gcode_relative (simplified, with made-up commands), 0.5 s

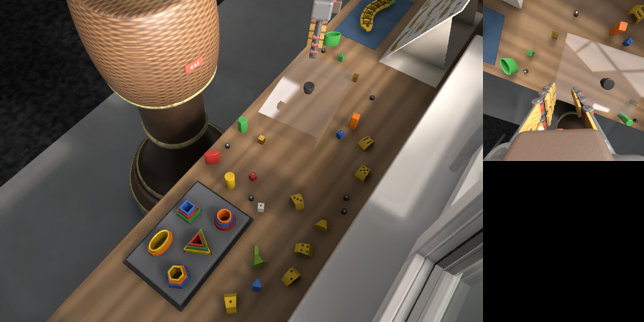R 354 319 892, 0 -2 -100, 58 -81 1, 36. Base. Camera 859 -408 1684, -39 34 -85, 68 74 -2

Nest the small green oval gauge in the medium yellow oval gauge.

G91 G1 X-34.9 Y112.6 Z-16.3 A-0.1 B0.0 C10.3 S36.4
